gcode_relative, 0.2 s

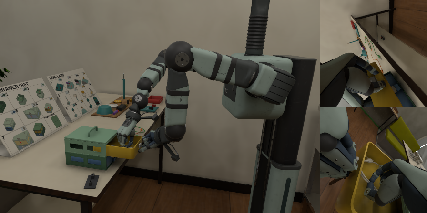R 529 5 873, 1 0 -100, 59 81 1, 0, tips 15 31 91, 17 43 92, 5 38 53, -8 36 47. L 469 26 882, 78 -13 -61, 18 98 1, 8, tips 13 -23 104, 13 -51 106, 6 -37 56, -9 -35 50. Base. Camera 459 954 1323, -6 -96 -27, -100 5 4

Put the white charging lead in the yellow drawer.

T1 G91 G1 X0.0 Y0.0 Z0.0 A0.0 B0.0 C0.0 S4.6
T1 M100 (thumb) -1.6 -15.0 3.6
T1 M100 (index) -2.3 18.0 3.6
T1 M100 (middle) 0.0 -0.2 5.5
T1 M100 (ring) 0.0 -1.3 5.3
T2 G91 G1 X0.0 Y0.0 Z0.0 A0.0 B0.0 C0.0 S0.0
